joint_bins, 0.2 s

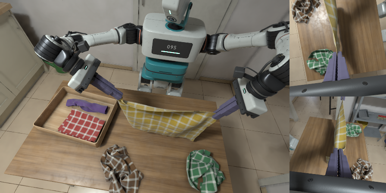R joints 98 51 -65 75 -51 94 -51, 505 -196 347, 3 74 -67, 100 -3 1, 3. L joints 136 31 -125 70 -39 90 -62, 513 188 320, 0 -25 -97, -100 3 0, 2. Torso joints 305. Base. Camera 829 -77 800, -59 -3 -80, -14 99 6

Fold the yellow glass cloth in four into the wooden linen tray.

126 130 119 132 130 119 123 2 126 117 126 112 124 139 124 0 127 128 128 128
